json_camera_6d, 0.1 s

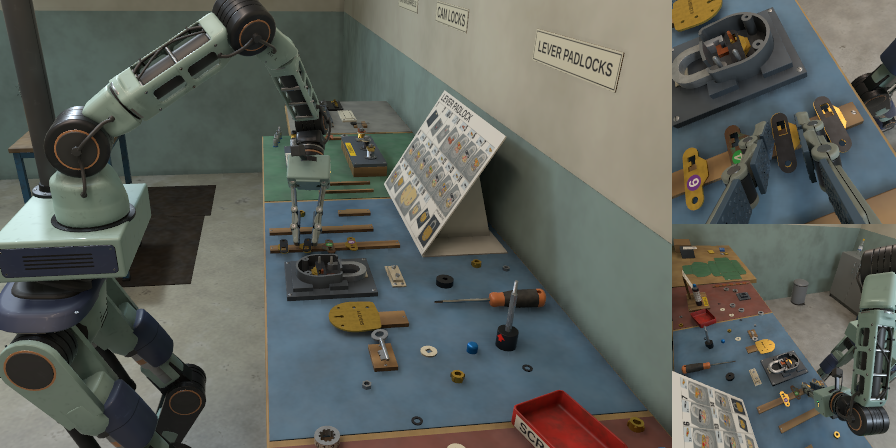R -66 25 1253, -3 94 -34, -100 -3 2, 25. Base. Camera 590, 1 -90 -43
{"arm": {"position": [-0.066, 0.025, 1.253], "rotation": [-0.006, -0.339, -0.941, -1.000, -0.027, 0.016], "gripper": 0.025}, "base": [0.000, 0.000, 0.000]}

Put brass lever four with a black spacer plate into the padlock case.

{"arm": {"position": [-0.065, 0.020, 1.251], "rotation": [-0.005, -0.339, -0.941, -1.000, -0.027, 0.016], "gripper": 0.022}, "base": [0.000, 0.000, 0.000]}
